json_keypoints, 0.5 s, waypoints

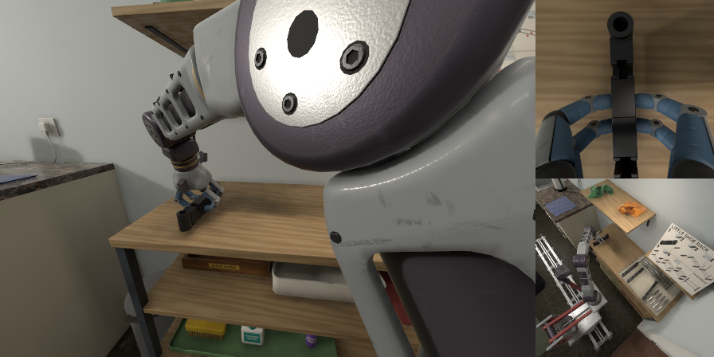R 786 448 28, 38 -1 -93, -1 -100 1, 21, tips 18 -19 129, 18 18 129, -18 18 129, -18 -19 129. Base. Head 7 18. Camera 327 201 271, 94 11 -31, 12 -99 0
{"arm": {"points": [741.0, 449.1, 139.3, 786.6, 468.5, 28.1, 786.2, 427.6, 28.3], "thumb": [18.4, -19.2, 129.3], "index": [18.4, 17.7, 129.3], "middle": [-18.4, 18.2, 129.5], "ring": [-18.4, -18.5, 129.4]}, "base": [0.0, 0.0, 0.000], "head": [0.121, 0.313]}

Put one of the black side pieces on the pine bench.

{"arm": {"points": [740.8, 454.1, 130.4, 786.3, 466.9, 19.3, 786.1, 440.7, 19.3], "thumb": [18.4, -13.4, 126.3], "index": [18.4, 6.6, 124.0], "middle": [-18.4, 6.9, 123.6], "ring": [-18.4, -6.4, 123.6]}, "base": [0.0, 0.1, 0.000], "head": [0.118, 0.313]}
